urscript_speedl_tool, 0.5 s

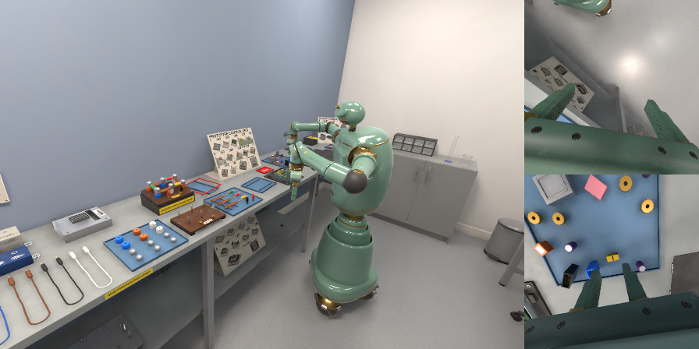R 270 545 1884, -1 100 0, 55 0 84, 34. L 182 504 1066, -1 100 0, -7 0 -100, 110. Base. Camera 627, 2 37 93, 100 -7 0

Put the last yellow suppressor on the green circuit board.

speedl(in_tool([0.001, 0.005, 0.070, 0.00, 0.00, 0.00]), a=5) # right
rq_move(177) # right
speedl(in_tool([0.000, 0.000, 0.000, 0.00, 0.00, 0.00]), a=5) # left
rq_move(0) # left
set_base([0.000, 0.000, 0.000])
